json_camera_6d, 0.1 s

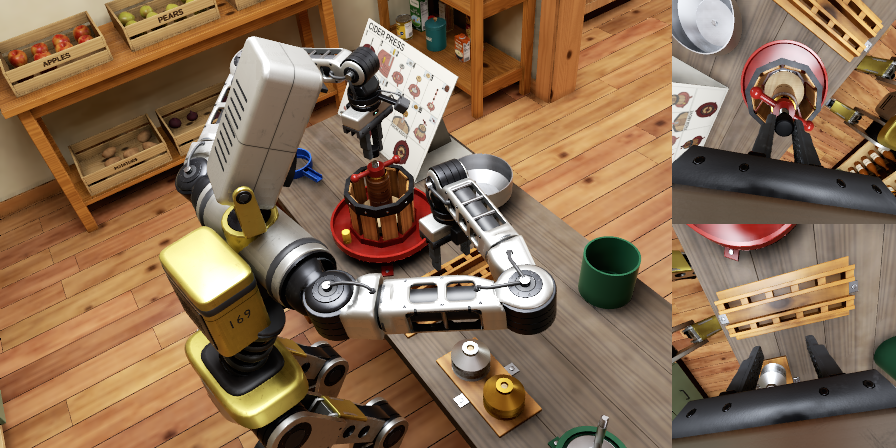R 234 65 1306, 15 70 70, 87 -43 25, 60. L 81 -164 1412, 16 70 69, -65 60 -46, 24. Base. Camera 1139, -16 -71 -69
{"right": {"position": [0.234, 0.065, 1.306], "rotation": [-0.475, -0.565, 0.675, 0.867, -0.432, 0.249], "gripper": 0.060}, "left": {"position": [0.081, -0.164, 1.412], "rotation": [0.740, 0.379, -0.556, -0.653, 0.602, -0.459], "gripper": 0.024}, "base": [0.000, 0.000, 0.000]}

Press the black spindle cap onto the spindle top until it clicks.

{"right": {"position": [0.234, 0.065, 1.306], "rotation": [-0.475, -0.565, 0.675, 0.867, -0.432, 0.249], "gripper": 0.060}, "left": {"position": [0.084, -0.156, 1.422], "rotation": [0.740, 0.379, -0.555, -0.653, 0.603, -0.459], "gripper": 0.000}, "base": [0.000, 0.000, 0.000]}
